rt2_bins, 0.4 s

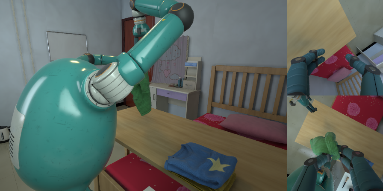R 382 -11 1290, 29 9 -95, 49 -87 7, 0, tips 0 -9 146, 12 5 147, -12 4 148. L 596 282 1011, 37 2 -93, 62 74 27, 53, tips 0 36 145, 12 -34 147, -12 -34 147. Base. Camera -234 -667 1273, 66 71 -24, 73 -68 1

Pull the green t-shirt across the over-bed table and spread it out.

0 123 131 127 136 136 101 255 128 128 128 128 128 128 128 128 128 128 128 128 128 128 128 148 128 128 128 128 128 128 128 128 128 128 128 128
